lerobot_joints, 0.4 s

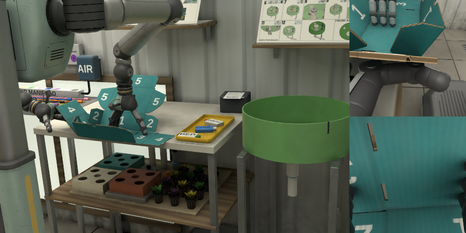R joints 90 19 -122 100 -58 -6 82, 460 -84 837, 0 1 -100, 4 100 1, 126, tips 0 -77 144, 23 73 146, 0 73 147, -23 73 147. L joints 48 66 -96 98 -13 41 120, 396 165 864, 3 -93 -35, -100 -2 -4, 126, tips 0 98 131, 23 22 100, 0 -77 146, -23 -75 147. Torso joints 801. Base. Camera -975 -1035 1371, 85 44 -28, 44 -89 -6
{"right_j1.pos": 89.6, "right_j2.pos": 18.6, "right_j3.pos": -121.8, "right_j4.pos": 100.2, "right_j5.pos": -58.0, "right_j6.pos": -5.9, "right_j7.pos": 82.1, "right_grip.pos": 100, "right_thumb_x.pos": 0.0, "right_thumb_y.pos": -76.6, "right_thumb_z.pos": 144.2, "right_index_x.pos": 23.0, "right_index_y.pos": 73.3, "right_index_z.pos": 146.4, "right_middle_x.pos": 0.0, "right_middle_y.pos": 73.2, "right_middle_z.pos": 146.7, "right_ring_x.pos": -23.0, "right_ring_y.pos": 73.0, "right_ring_z.pos": 146.9, "left_j1.pos": 48.0, "left_j2.pos": 66.4, "left_j3.pos": -96.3, "left_j4.pos": 98.2, "left_j5.pos": -13.5, "left_j6.pos": 40.9, "left_j7.pos": 120.2, "left_grip.pos": 100, "left_thumb_x.pos": 0.0, "left_thumb_y.pos": 98.1, "left_thumb_z.pos": 130.9, "left_index_x.pos": 23.0, "left_index_y.pos": 21.8, "left_index_z.pos": 99.6, "left_middle_x.pos": 0.0, "left_middle_y.pos": -76.6, "left_middle_z.pos": 146.4, "left_ring_x.pos": -23.0, "left_ring_y.pos": -74.8, "left_ring_z.pos": 147.2, "t1.pos": 800.6, "forward.pos": 0.0, "left.pos": 0.0, "turn_left.pos": 0.0}

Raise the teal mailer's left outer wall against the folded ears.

{"right_j1.pos": 89.2, "right_j2.pos": 15.1, "right_j3.pos": -122.0, "right_j4.pos": 97.3, "right_j5.pos": -58.0, "right_j6.pos": -4.9, "right_j7.pos": 77.8, "right_grip.pos": 100, "right_thumb_x.pos": 0.0, "right_thumb_y.pos": -74.6, "right_thumb_z.pos": 145.9, "right_index_x.pos": 23.0, "right_index_y.pos": 74.1, "right_index_z.pos": 147.0, "right_middle_x.pos": 0.0, "right_middle_y.pos": 73.5, "right_middle_z.pos": 146.7, "right_ring_x.pos": -23.0, "right_ring_y.pos": 73.7, "right_ring_z.pos": 146.1, "left_j1.pos": 48.0, "left_j2.pos": 66.4, "left_j3.pos": -96.3, "left_j4.pos": 98.2, "left_j5.pos": -13.6, "left_j6.pos": 40.9, "left_j7.pos": 120.3, "left_grip.pos": 100, "left_thumb_x.pos": 0.0, "left_thumb_y.pos": 98.4, "left_thumb_z.pos": 131.0, "left_index_x.pos": 23.0, "left_index_y.pos": 21.7, "left_index_z.pos": 99.9, "left_middle_x.pos": 0.0, "left_middle_y.pos": -75.6, "left_middle_z.pos": 146.9, "left_ring_x.pos": -23.0, "left_ring_y.pos": -74.5, "left_ring_z.pos": 147.4, "t1.pos": 799.8, "forward.pos": 0.0, "left.pos": 0.1, "turn_left.pos": 0.0}
